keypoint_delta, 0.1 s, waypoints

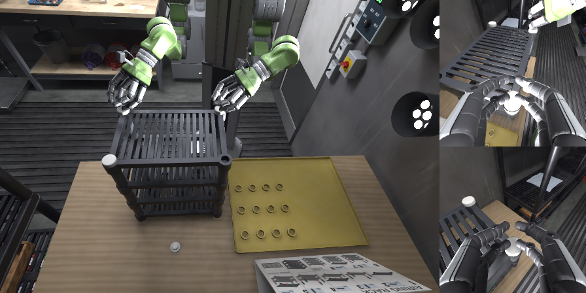R -286 492 540, -52 59 -62, -77 0 64, 8, tips 18 -12 147, 18 12 147, -18 12 147, -18 -12 147. L 29 493 566, -76 58 -29, -35 1 94, 8, tips 18 12 147, 18 -12 146, -18 -12 146, -18 12 146. Base. Camera 947, 5 79 61, 100 -7 0

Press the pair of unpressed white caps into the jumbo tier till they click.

R499503500505499497498499502t500500500i500500500m500502501r500498501 L496517500502501496499501504t500500499i500500500m500500500r500500500 B500500500
